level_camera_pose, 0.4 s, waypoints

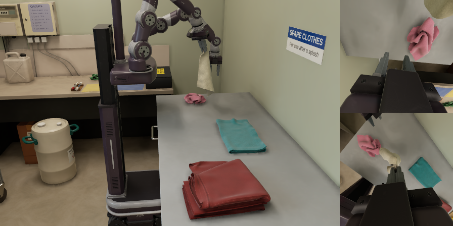R 196 338 1783, 29 94 16, 83 -17 -53, 5. L 291 548 2007, -1 100 0, -100 -1 2, 42. Base. Camera 1534, -1 38 92, 100 2 0
R549585696529594516583483447005 L573637752499600500400499502042 B500500500

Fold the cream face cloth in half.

R550585697530594516579485441003
